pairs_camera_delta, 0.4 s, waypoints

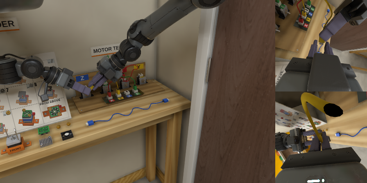R -182 -26 809, -73 63 25, 66 58 48, 11. L -210 -3 801, 75 40 52, 53 10 -84, 27. Base. Camera 479, -2 -90 -44

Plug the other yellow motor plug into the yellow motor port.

R: position x=+40 y=-46 z=+30 rotation rx=+5.3 ry=+1.1 rz=-4.3 grip=-11 | L: position x=-22 y=-4 z=-21 rotation rx=-1.3 ry=-1.6 rz=+6.7 | base forward=+0 left=+0 turn_left=+0.0
